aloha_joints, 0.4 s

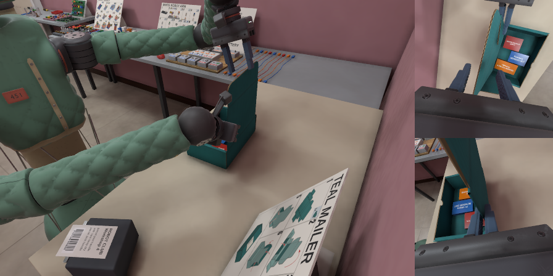R joints 83 5 -78 73 116 -57 -47, 806 354 147, -21 78 -59, 97 26 0, 6. L joints 84 63 -55 105 81 -104 -39, 772 445 306, 33 0 -94, -92 -23 -33, 51. Torso joints 505. Base. Camera 1189 -95 586, -57 53 -62, 71 70 -6
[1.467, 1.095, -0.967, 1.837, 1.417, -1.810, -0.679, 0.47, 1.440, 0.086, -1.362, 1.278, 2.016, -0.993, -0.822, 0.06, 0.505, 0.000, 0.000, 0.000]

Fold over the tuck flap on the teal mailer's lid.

[1.455, 1.070, -1.002, 1.859, 1.339, -1.826, -0.665, 0.24, 1.440, 0.086, -1.361, 1.280, 2.016, -0.991, -0.821, 0.00, 0.505, 0.000, 0.000, -0.001]
